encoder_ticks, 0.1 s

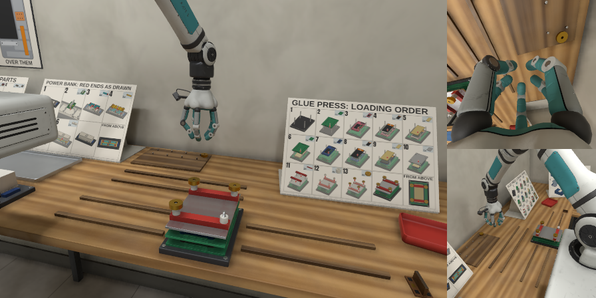R joints 24 42 93 0 45 45, 589 -237 130, -1 0 -100, 36 -93 0, 36, tips 0 -26 146, 25 -8 147, 15 21 146, -15 21 146, -25 -8 147. Torso joints 737. Base. Camera -199 -474 361, 93 19 -32, 21 -98 4
2322,2526,3104,2046,2565,2561,36,0,-26,146,25,-8,147,15,21,146,-15,21,146,-25,-8,147,737,0,0,2048

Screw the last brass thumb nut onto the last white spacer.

2294,2586,3005,2052,2603,2313,36,0,-26,147,25,-8,147,15,21,146,-15,21,146,-25,-8,147,737,0,0,2048
